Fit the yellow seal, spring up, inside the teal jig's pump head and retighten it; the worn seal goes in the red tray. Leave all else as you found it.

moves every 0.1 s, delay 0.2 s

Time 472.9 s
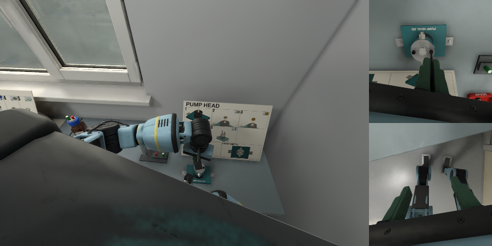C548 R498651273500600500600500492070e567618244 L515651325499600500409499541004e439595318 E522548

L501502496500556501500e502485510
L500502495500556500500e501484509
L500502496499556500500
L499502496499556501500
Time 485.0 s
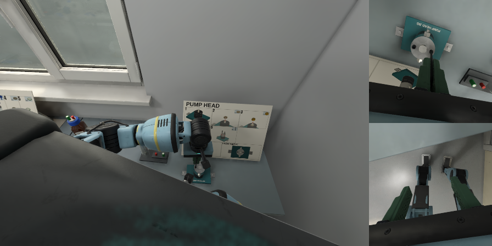C548 R499651273500600500600500492070e568618245 L514651325500600500401500510004e438595318 E522548

L503502496500560501500
L502502496499560501500e503484510
L501502495499560500500e502484510
L500502495499560500500
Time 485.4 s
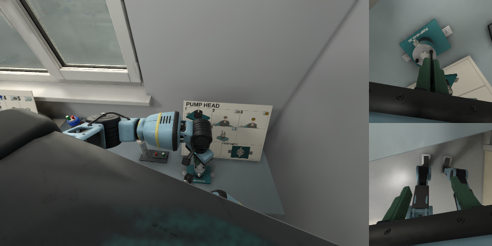C548 R499651273500600500600500492070e568618245 L515651324499600501445499584004e440590322 E522548

L499502495500560500500
L499502496499560500500
L498502496499560501500
L497502496500560501500
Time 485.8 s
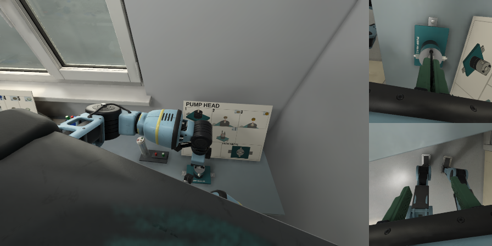C548 R498651273500600500600500492070e567618244 L515651323500600501531499595004e440583325 E522548

L497502497500560501500
L496501498499560501500e502485506
L496501499499560501500e502484506
L496501500500560501500e502486505
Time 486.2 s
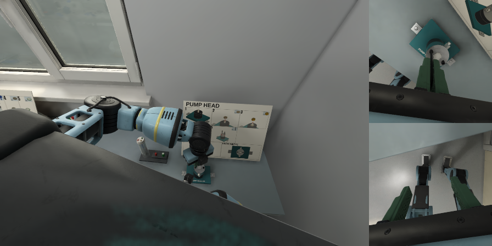C548 R498651273500600500600500492070e567618245 L514651322500600501597500525004e441576329 E522548

L497502500500560501500e502488504
L497502501500560501500
L498501502500556501500
L499498501500533501500
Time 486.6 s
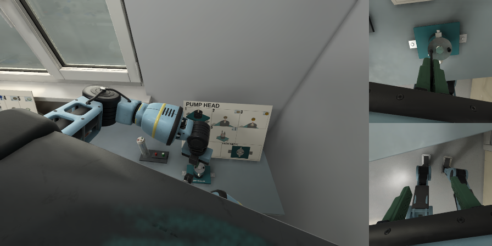C548 R498651273500600500600500492070e567618245 L513652322500600500581500441004e441570331 E522548

L500495500500506500500
L501494498500475500500
L501497498499452500500
L502500498499442499500e499510497
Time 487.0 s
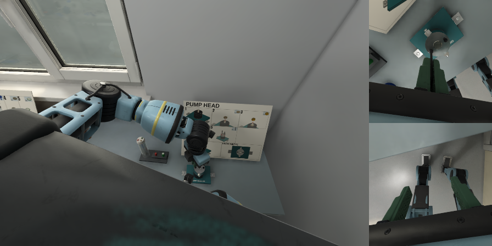C548 R498651273500600500600500492070e567618244 L512651322500600500553500415004e441568331 E522548

L503500499500441499500
L504500499500441500500
L503500499500441500500
L503500500500441500500
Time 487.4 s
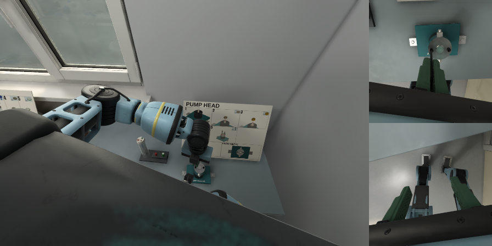C548 R498651273500600500600500492070e567618244 L513650322500600500597500477004e441572330 E522548

L503500501500440500500e500511495
L503501502500440500500
L503500503500441500500
L502501502500441499500
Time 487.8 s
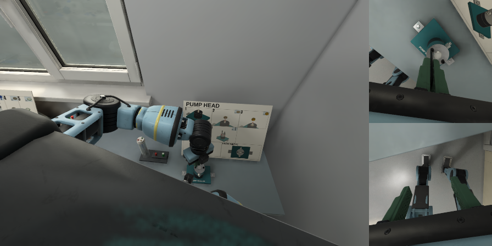C548 R499651273500600500600500492070e567618245 L515650322499600500579501561004e440578328 E522548

L501500503500440499500e498512494
L499500503500440500500
L499500503500441500500
L499501503500441500500
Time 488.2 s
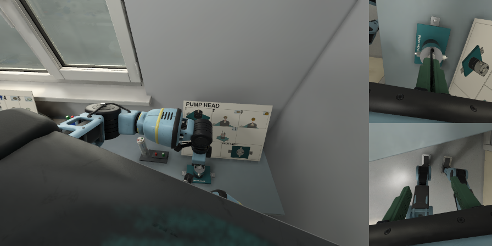C548 R499651273500600500600500492070e567618245 L516650323500600500503500600004e440584325 E522548

L499500503500440500500e498513493
L498500502500440499500
L497500501500441499500
L497500502500441500500
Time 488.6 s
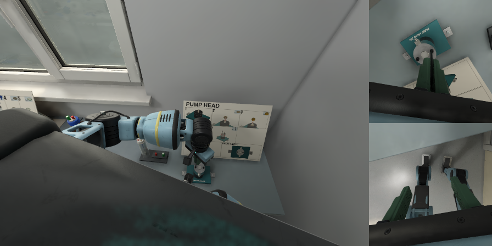C548 R499651273500600500600500492070e567618245 L515650324499600500425500566004e439590322 E522548

L497500501500441500500e499514489
L497501500500440500500
L497500499500440500500
L497501498500441500500e500516486
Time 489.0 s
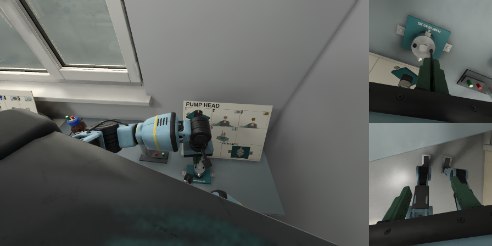C548 R498651273500600500600500492070e567618245 L514650325500600500401499483004e438596317 E522548

L498500498501445499500
L499501499501465499500
L499503499500487500500
L500504500
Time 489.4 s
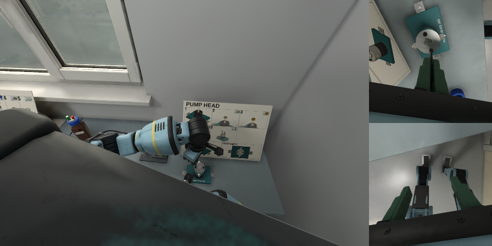C548 R499651273500600500600500492070e567618245 L513650324500600500449500414004e438603311 E522548

L501505500
hold
hold
L501501501500525500500
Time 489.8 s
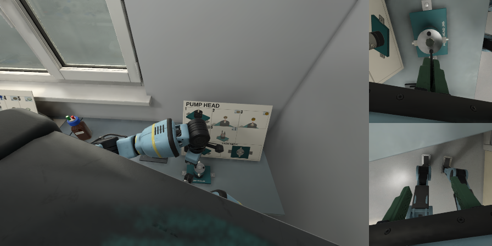C548 R499651273500600500600500492070e567618245 L513652324500600500459500409004e438605310 E522548

L502501502500550500500e498484516
L503501501500559500500
L503501501500559500500
L504501500500560501500
